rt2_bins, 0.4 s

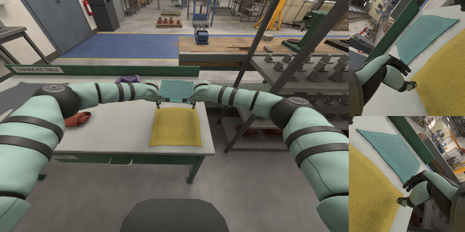R 649 -111 264, -1 -1 -100, 100 0 -1, 27, tips 12 19 105, 18 59 105, 4 59 105. L 649 94 266, -1 0 -100, -100 0 1, 27, tips 13 -19 104, 18 -59 105, 3 -59 105. Base. Head 0 42. Camera 143 0 751, 65 0 -76, 0 -100 0

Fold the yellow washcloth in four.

0 133 129 95 128 128 128 169 128 128 128 128 128 128 128 128 128 133 128 94 128 128 128 169 128 128 128 128 128 128 128 128 128 128 128 128 128 128
